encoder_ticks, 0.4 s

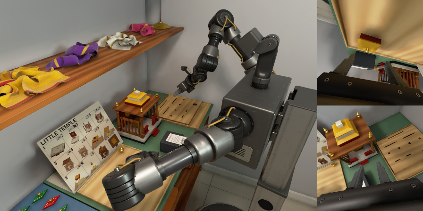R joints 136 2 -118 134 -66 -13 -140, 487 -94 310, 64 -4 -77, -6 -100 0, 34. L joints 78 68 -116 127 -16 -4 -122, 392 220 77, 22 -71 -67, 96 29 0, 82. Torso joints 724. Base. Camera -88 866 884, 51 -69 -51, -80 -60 0
3599,2070,702,3568,1294,1904,455,34,2930,2825,728,3497,1862,2007,663,82,724,0,0,2048

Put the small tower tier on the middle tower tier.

3599,2071,702,3569,1294,1904,455,34,2911,2837,715,3458,1853,2082,579,82,724,0,0,2048
